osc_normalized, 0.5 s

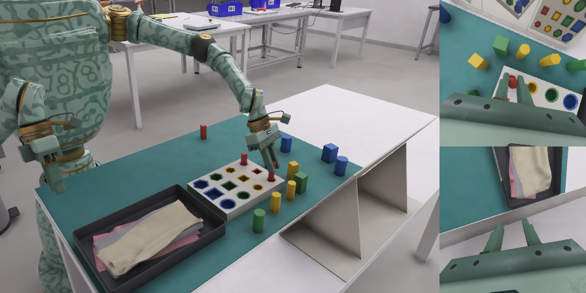R 496 -158 906, 34 0 -94, 94 0 34, 39. L 691 386 829, 45 6 -89, 14 -99 0, 17. Base. Camera 1206 -291 1367, -65 58 -49, 66 75 1

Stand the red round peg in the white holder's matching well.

[0.000, 0.000, 0.000, 0.000, 0.000, 0.000, 0.29, 0.003, 0.001, -0.037, 0.000, 0.000, 0.000, 1.00, 0.000, 0.000, 0.000]
